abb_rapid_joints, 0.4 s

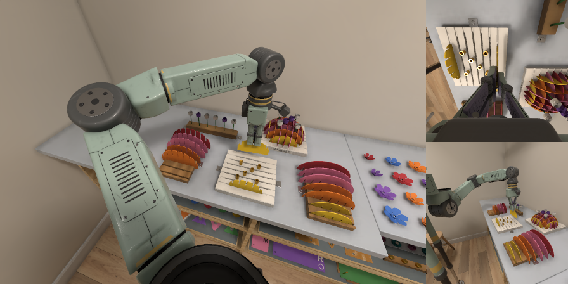R joints -38 110 79 108 65 91 38, 642 -169 121, -3 -6 -100, 93 -36 0, 1. Torso joints 561. Base. Camera 238 -5 514, 72 -4 -70, -6 -100 0
MoveAbsJ [-37.9,109.7,78.6,108.0,65.1,91.3,37.8], vmax, fine, tool0;
g_MoveTo 1.1;
Set_torso [560.9];
Set_base [0.0,0.0,0.0];

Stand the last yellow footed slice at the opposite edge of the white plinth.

MoveAbsJ [-37.8,107.5,81.6,110.3,68.4,88.2,36.8], vmax, fine, tool0;
g_MoveTo 0.0;
Set_base [-0.1,-0.2,0.0];
